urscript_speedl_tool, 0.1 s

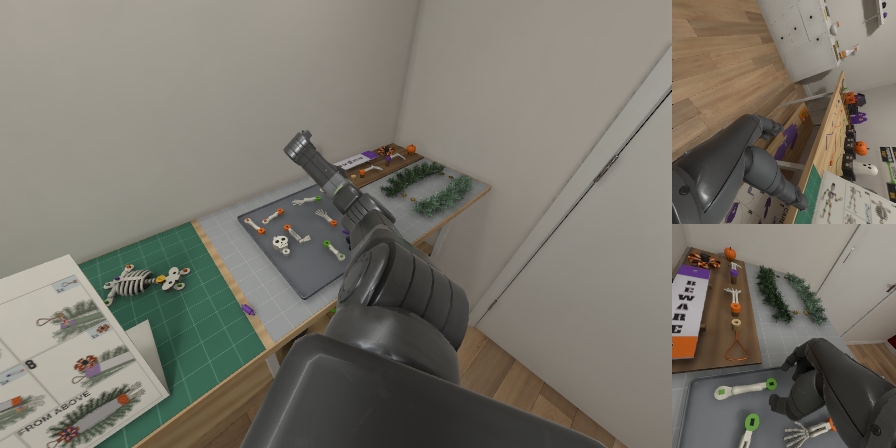R 4 494 737, -2 97 25, 100 -1 8, 25, tips 15 19 124, 15 75 125, 7 44 75, -10 40 66, -22 39 60. L -592 451 -510, -93 6 35, 26 -57 78, 96, tips 15 12 123, 21 -106 124, 4 -106 125, -13 -107 122, -28 -104 102. Base. Head -69 41. Camera 554, 1 66 75, 100 -2 0

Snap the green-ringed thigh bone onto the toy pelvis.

speedl(in_tool([-0.004, 0.008, 0.022, 0.00, 0.00, 0.00]), a=5) # right
rq_move(188) # right
set_thumb([0.000, 0.000, 0.000]) # right
set_index([0.000, 0.000, 0.000]) # right
set_middle([0.000, 0.000, 0.000]) # right
set_ring([0.000, 0.000, 0.000]) # right
set_little([0.000, 0.000, 0.000]) # right
speedl(in_tool([0.000, 0.000, 0.000, 0.00, 0.00, 0.00]), a=5) # left
rq_move(0) # left
set_thumb([0.000, 0.000, 0.000]) # left
set_index([0.000, 0.000, 0.000]) # left
set_middle([0.000, 0.000, 0.000]) # left
set_ring([0.000, 0.000, 0.000]) # left
set_little([0.000, 0.000, 0.000]) # left
set_base([0.000, 0.000, 0.00])
set_head([0.00, 0.00])
